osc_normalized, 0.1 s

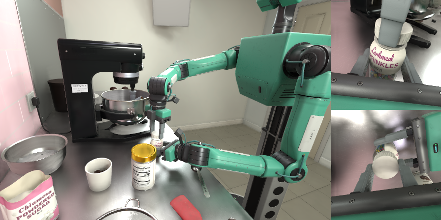R 612 115 115, 0 0 -100, -61 79 0, 47. L 612 112 51, 70 -68 -21, -69 -72 0, 56. Camera 673 760 454, -14 -93 -33, -99 12 5

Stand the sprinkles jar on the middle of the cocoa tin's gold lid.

[-0.004, 0.001, -0.013, 0.000, -0.009, -0.111, 0.33, 0.000, 0.000, 0.000, 0.000, 0.000, 0.000, 0.16]
